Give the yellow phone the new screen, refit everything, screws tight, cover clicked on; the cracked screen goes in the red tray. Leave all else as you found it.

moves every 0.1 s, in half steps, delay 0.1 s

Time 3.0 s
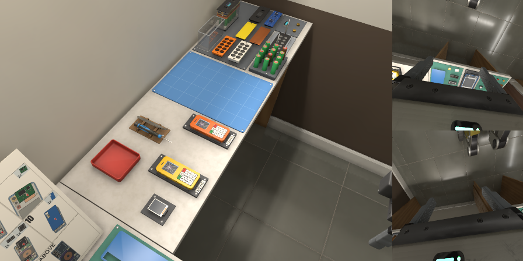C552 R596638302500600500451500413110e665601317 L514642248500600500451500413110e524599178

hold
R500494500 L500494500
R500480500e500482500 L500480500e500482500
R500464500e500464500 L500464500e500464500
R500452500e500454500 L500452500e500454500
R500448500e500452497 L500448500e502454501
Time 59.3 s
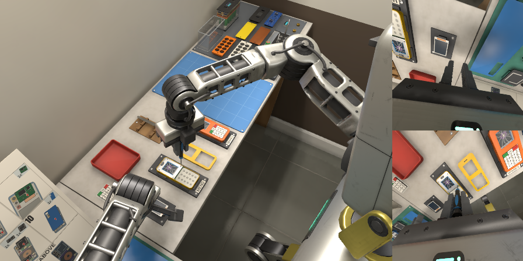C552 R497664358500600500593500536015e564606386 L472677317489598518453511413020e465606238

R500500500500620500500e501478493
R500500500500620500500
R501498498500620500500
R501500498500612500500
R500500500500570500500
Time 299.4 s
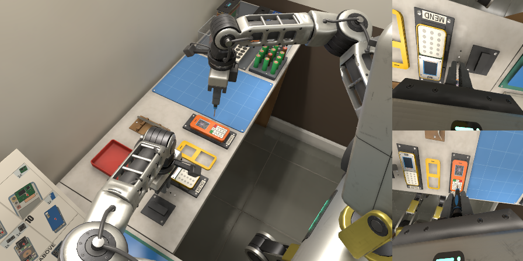C552 R521650392500600500516500599015e593598398 L486685341500600500449500414007e470607274

hold
L499506502498500499500
L499512502
L500512500
L500508500499500502500
hold
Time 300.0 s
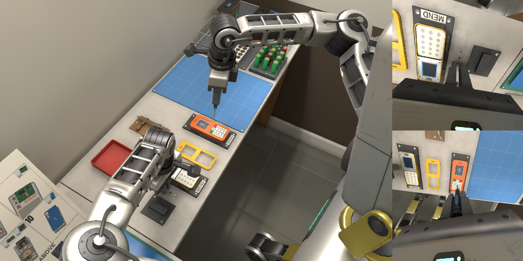C552 R521650392500600500516500599015e593598398 L486687341500600499449500414007e470608275

hold
hold
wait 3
L500500500503500500500
hold
hold
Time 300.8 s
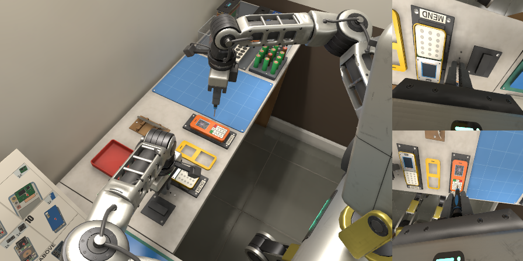C552 R521650392500600500516500599015e593598398 L486688341500600500449500414007e470608275

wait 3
L500500500500500500503
L500500500500500500503
L500500500500500500503
L500500500500500500496
hold
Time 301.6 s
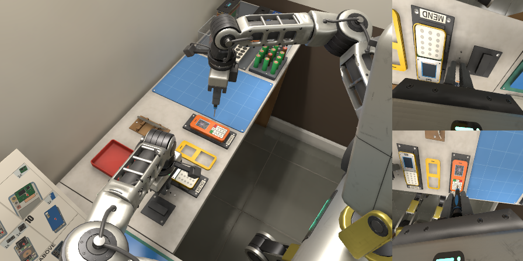C552 R521650392500600500516500599015e593598398 L486688341500600500449500414003e470608275

hold
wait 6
L500490500
L500478503
L499464520
L499460543
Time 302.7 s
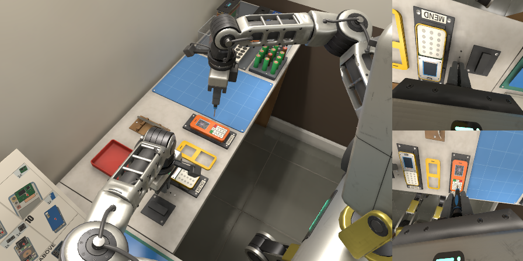C552 R521650392500600500516500599015e593598398 L486684341500600500449500414004e470607275

L500474574
L499494594e542516579
L500508590e546522580
L502514568
L500512538
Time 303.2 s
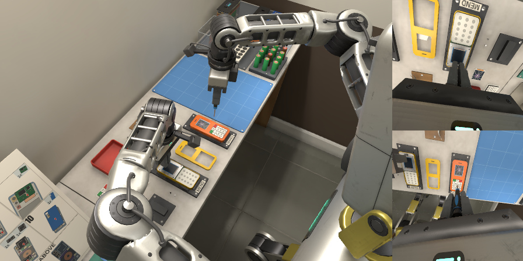C552 R521650392500600500516500599015e593598398 L486681361500600500449500414004e480611293

hold
hold
hold
hold
L500502500499498502500
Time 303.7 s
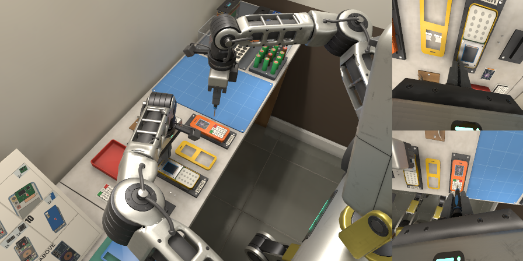C552 R521650392500600500516500599015e593598398 L486682364500600500449500414004e481612294

L498504499498498503500
hold
hold
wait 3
L500500500500500497500
L500500500501500496500
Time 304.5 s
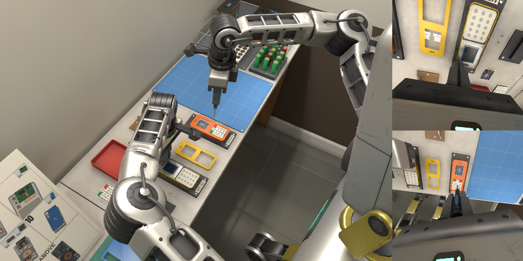C552 R521650392500600500516500599015e593598398 L486682364499600499450498413004e481612295

hold
hold
hold
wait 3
L500502500
L500504500
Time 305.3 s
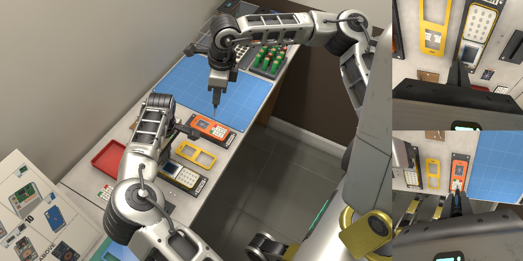C552 R521650392500600500516500599015e593598398 L486683364500600499450500413004e481612294

L500504500
hold
hold
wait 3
L500500500500500500505
hold
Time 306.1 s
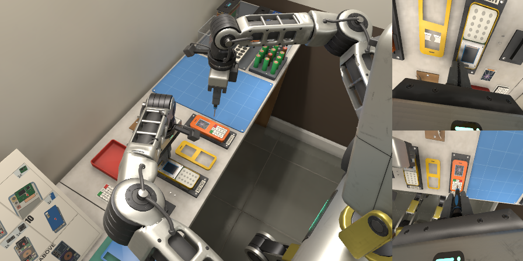C552 R521650392500600500516500599015e593598398 L486683364500600499450500413007e481613294

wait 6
L500498500
L500492500
L500490500
hold
hold
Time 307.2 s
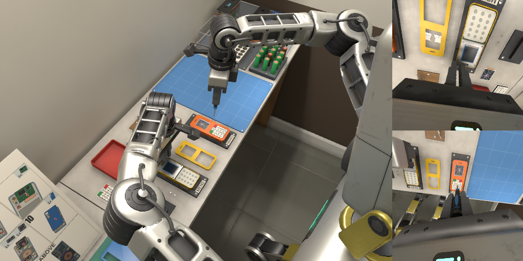C552 R521650392500600500516500599015e593598398 L486682364500600499450500413007e481612294

hold
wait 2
L503494480
L507488457
L508488432
L510496421e464470433
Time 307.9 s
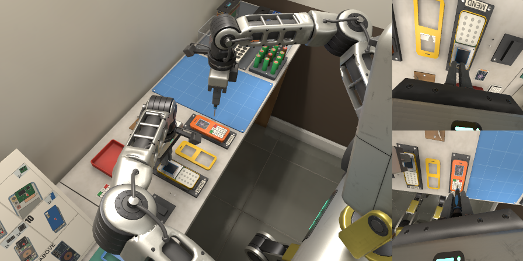C552 R521650392500600500516500599015e593598398 L487680356500600500450500413007e476609287

L511502416500500500500
L511506419500500500500
L508522442
L504534470
L500526490
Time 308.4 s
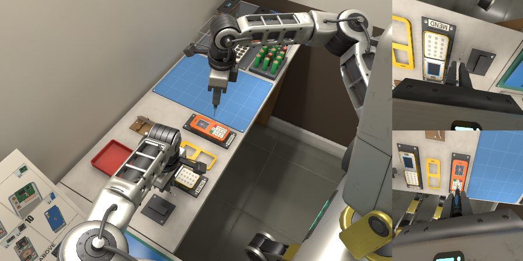C552 R521650392500600500516500599015e593598398 L489684339500600500450500413007e470606274

hold
hold
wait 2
L503506500499500502500
L503512500
L500514500499500502500
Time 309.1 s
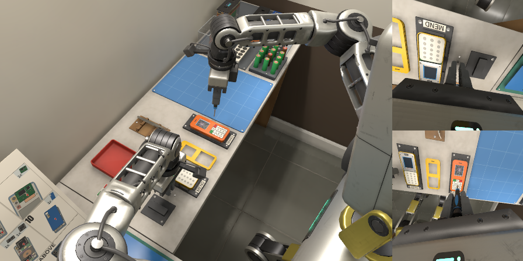C552 R521650392500600500516500599015e593598398 L489686339500600499450499413007e470607274

L497510500
L500504500
hold
hold
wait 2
L500498500501500498500
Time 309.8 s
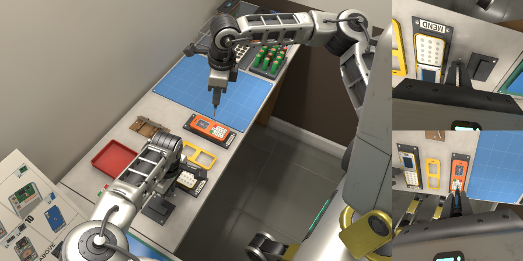C552 R521650392500600500516500599015e593598398 L489688339499600499450499413007e470608275

L497498500502500497500
hold
hold
hold
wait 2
L500500500498500499503
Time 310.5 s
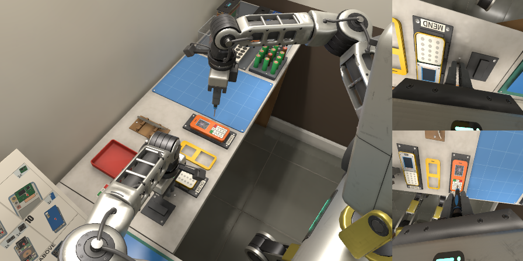C552 R521650392500600500516500599015e593598398 L489687339500600500450500413007e469608274

L500500500498500499503
L500500500500500500496
hold
L500500500
hold
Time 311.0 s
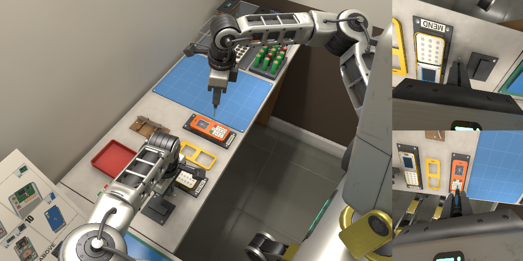C552 R521650392500600500516500599015e593598398 L489687339501600500450500413004e469608274

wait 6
L500492500
L500482500
L495466509e506480499
L490458522
L477470548
L463490568
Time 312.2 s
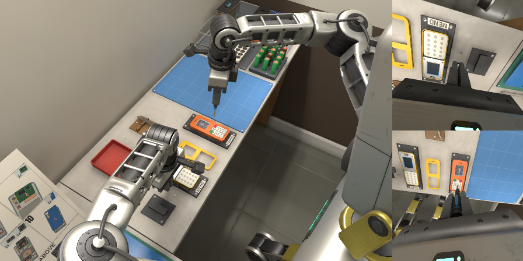C552 R521650392500600500516500599015e593598398 L487680342501600500450500413004e471605276

L465508567
L474514551502500501500
L486512527
hold
hold
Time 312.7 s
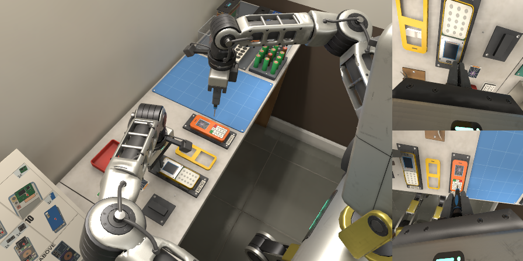C552 R521650392500600500516500599015e593598398 L481682355501600500450500413004e474610285

hold
hold
L499502502
L499504502502500501500
hold
hold
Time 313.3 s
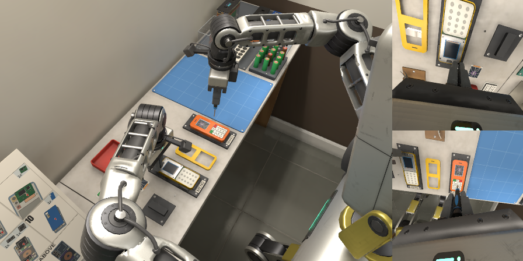C552 R521650392500600500516500599015e593598398 L480682355500600501450501413004e474611285

hold
hold
hold
hold
L500498500499502502500
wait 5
L500502500
L500504500
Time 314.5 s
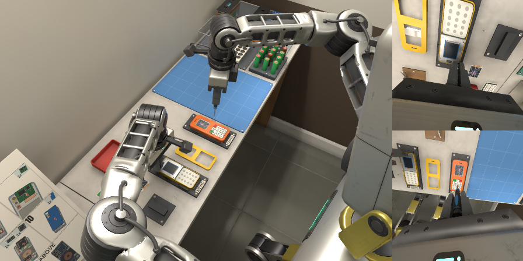C552 R521650392500600500516500599015e593598398 L480682355499600500449500414004e475610285

L500504500
hold
L500502500
hold
hold
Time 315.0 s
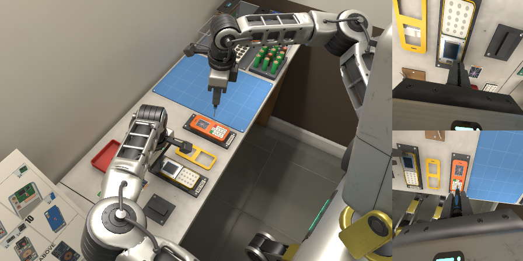C552 R521650392500600500516500599015e593598398 L480683355499600500449500414004e475611285

hold
hold
L500502500
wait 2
L500502500
hold
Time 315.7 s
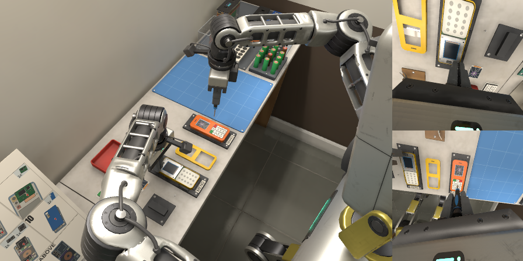C552 R521650392500600500516500599015e593598398 L480683355499600500449500414004e475611285

hold
L500502500
hold
hold
L500502500500500500505
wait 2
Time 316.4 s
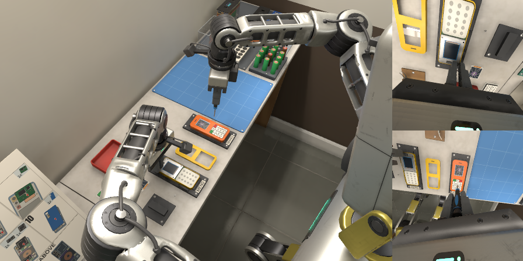C552 R521650392500600500516500599015e593598398 L480683355499600500449500414008e474611285

hold
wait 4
L500496500
L500490500e503488500
L500490500
hold
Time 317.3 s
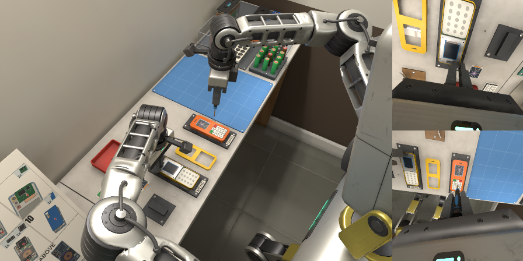C552 R521650392500600500516500599015e593598398 L480682355499600501449500414008e475609285

hold
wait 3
L514492476
L532488451
L545490431
L550500422498500499500e481476447
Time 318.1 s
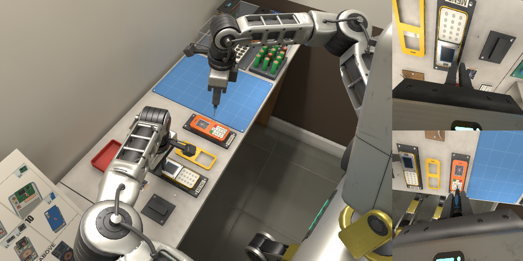C552 R521650392500600500516500599015e593598398 L485680349499600501449500414008e472606278

L540520437e486490463
L524536463e491506485
L510530485e495510496
Le498504499
L500500500
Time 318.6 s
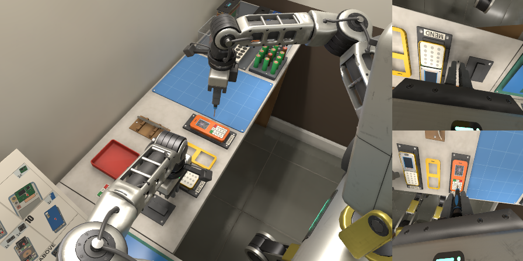C552 R521650392500600500516500599015e593598398 L492685337500600500449500414008e470606273

hold
hold
L500506500
L500512500
L500512500
L500508500
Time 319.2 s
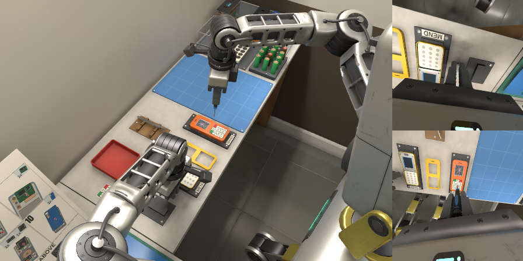C552 R521650392500600500516500599015e593598398 L492687337500600500449500414008e470606274

hold
hold
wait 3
L500500500500500500503
L500500500500500500503
L500500500500500500496
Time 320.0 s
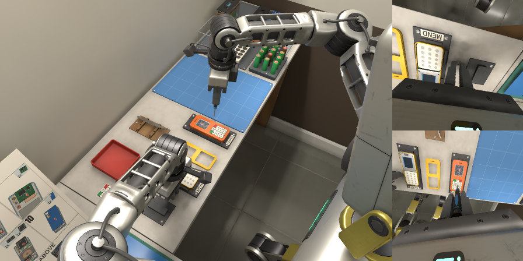C552 R521650392500600500516500599015e593598398 L492687337500600500449500414011e470607274

hold
hold
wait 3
L500500500500500500497
hold
hold
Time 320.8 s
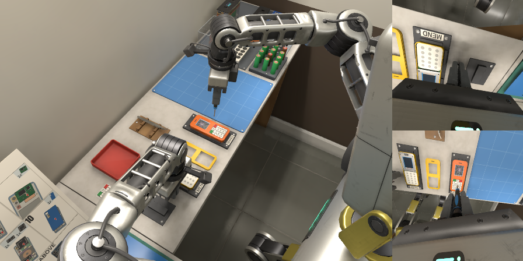C552 R521650392500600500516500599015e593598398 L492687337500600500449500414003e470607274

L500500500500500500509
hold
hold
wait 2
L500490500
L500476503
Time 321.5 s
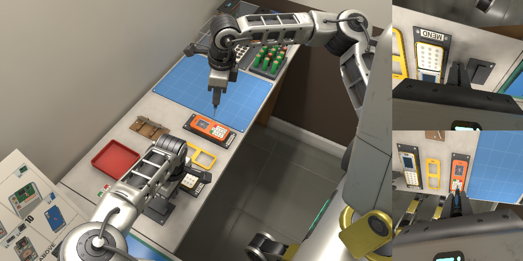C552 R521650392500600500516500599015e593598398 L492687337500600500449500414004e470606274

L498464522
L494464539
L495484555
L493504556
L496510537
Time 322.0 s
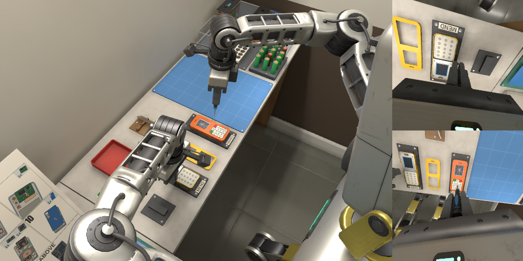C552 R521650392500600500516500599015e593598398 L491681348500600499449499414004e473606281

hold
hold
hold
hold
L500502500501500498500
L498504499
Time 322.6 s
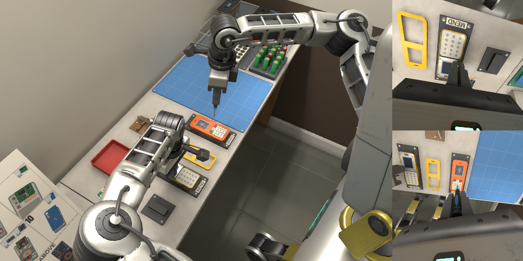C552 R521650392500600500516500599015e593598398 L491682349500600500449500414004e473607282

hold
hold
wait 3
L502500501497500500500
hold
L500500500497500500500
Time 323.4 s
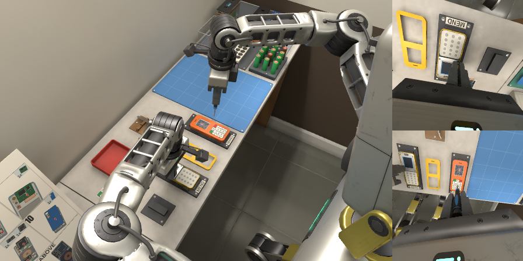C552 R521650392500600500516500599015e593598398 L491682349500600499449500414004e474608282

hold
hold
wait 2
L500500500502500501500e501492498
L500500500504500501500
hold
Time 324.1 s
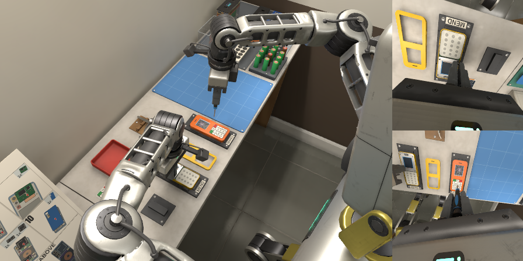C552 R521650392500600500516500599015e593598398 L491682349500600499449499414004e474607282

L500500500
hold
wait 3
L500502500
L500504500
L500504500
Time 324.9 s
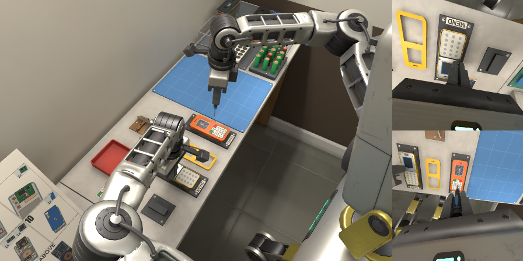C552 R521650392500600500516500599015e593598398 L491683349500600500449500414004e474607282

hold
hold
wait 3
L500500500500500500510
L500500500500500500505
L500500500500500500497
